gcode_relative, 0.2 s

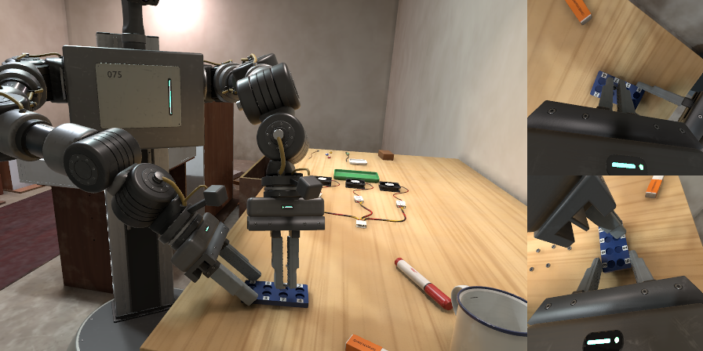R 730 66 19, 38 66 -65, 87 -50 0, 50. L 768 106 39, 32 -12 -94, -34 -94 0, 9. Camera 1177 -136 325, -87 43 -26, 43 90 3

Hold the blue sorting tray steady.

T1 G91 G1 X0.0 Y-0.1 Z0.0 A0.0 B0.0 C0.0 S41.6
T2 G91 G1 X1.1 Y-0.1 Z-4.5 A0.1 B-0.4 C-0.5 S6.1
